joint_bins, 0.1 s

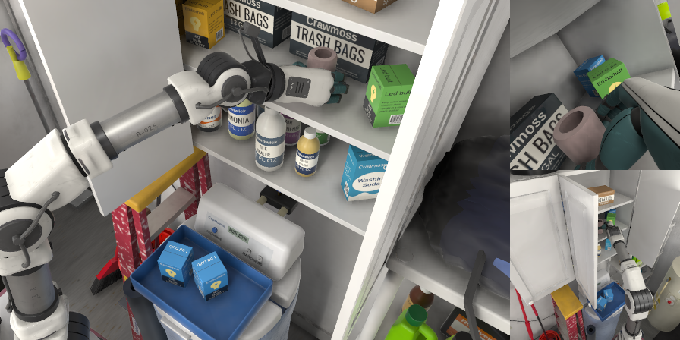R joints 44 2 17 77 -9 31 82, 858 -370 1492, 89 12 -44, 14 -99 0, 49, tips 16 8 124, 21 72 125, 4 72 125, -13 69 122. Camera 168 -639 1991, 59 36 -73, 53 -85 1

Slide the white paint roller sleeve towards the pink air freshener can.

126 130 131 126 132 128 124 92 128 128 128 128 128 128 128 128 128 128 128 128
